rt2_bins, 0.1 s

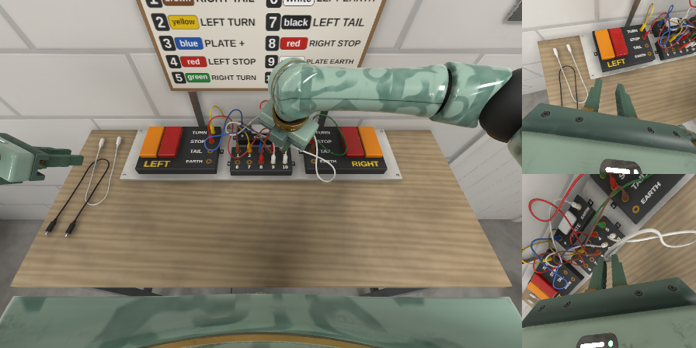R 475 -52 168, 27 1 -96, -55 -82 -17, 11. L 395 393 219, 56 -27 -78, -43 -90 -1, 26. Base. Head 0 57. Camera 107 0 605, 54 0 -84, 0 -100 0

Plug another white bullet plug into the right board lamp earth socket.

0 132 113 128 118 121 135 255 128 128 128 128 128 128 196 128 128 128 128 128
